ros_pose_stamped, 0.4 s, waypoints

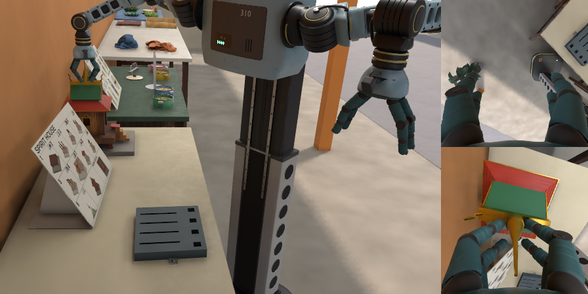R 170 -717 1047, 0 0 -100, -90 43 0, 30, tips 18 -23 131, 19 23 131, -19 20 130, -19 -20 130. L 303 504 1216, 0 0 -100, 0 -100 0, 112, tips 19 66 131, 19 -66 131, -19 -66 131, -19 66 131. Base. Camera 1070 760 1500, -70 -58 -40, -66 75 6
right_pose: {position: {x: 0.1699, y: -0.7169, z: 1.0466}, orientation: {x: 0.535, y: -0.845, z: -0.001, w: 0.001}}
right_gripper: {position: 0.0303}
right_thumb: {thumb_x: 0.0182, thumb_y: -0.0234, thumb_z: 0.1305}
right_index: {index_x: 0.0186, index_y: 0.0231, index_z: 0.1306}
right_middle: {middle_x: -0.0186, middle_y: 0.0196, middle_z: 0.1297}
right_ring: {ring_x: -0.0186, ring_y: -0.0199, ring_z: 0.1298}
left_pose: {position: {x: 0.3029, y: 0.5043, z: 1.2165}, orientation: {x: 1.000, y: 0.000, z: -0.001, w: 0.000}}
left_gripper: {position: 0.1117}
left_thumb: {thumb_x: 0.0186, thumb_y: 0.0661, thumb_z: 0.1310}
left_index: {index_x: 0.0186, index_y: -0.0662, index_z: 0.1310}
left_middle: {middle_x: -0.0186, middle_y: -0.0662, middle_z: 0.1310}
left_ring: {ring_x: -0.0186, ring_y: 0.0662, ring_z: 0.1310}
base: {forward: 0.0000, left: 0.0000, turn_left: 0.000}

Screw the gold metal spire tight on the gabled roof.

right_pose: {position: {x: 0.1542, y: -0.7174, z: 1.0466}, orientation: {x: 0.825, y: -0.565, z: -0.002, w: -0.001}}
right_gripper: {position: 0.0348}
right_thumb: {thumb_x: 0.0182, thumb_y: -0.0256, thumb_z: 0.1305}
right_index: {index_x: 0.0186, index_y: 0.0255, index_z: 0.1306}
right_middle: {middle_x: -0.0186, middle_y: 0.0259, middle_z: 0.1312}
right_ring: {ring_x: -0.0186, ring_y: -0.0257, ring_z: 0.1307}
left_pose: {position: {x: 0.3028, y: 0.5043, z: 1.2164}, orientation: {x: 1.000, y: 0.000, z: -0.001, w: 0.001}}
base: {forward: -0.0001, left: 0.0000, turn_left: 0.000}
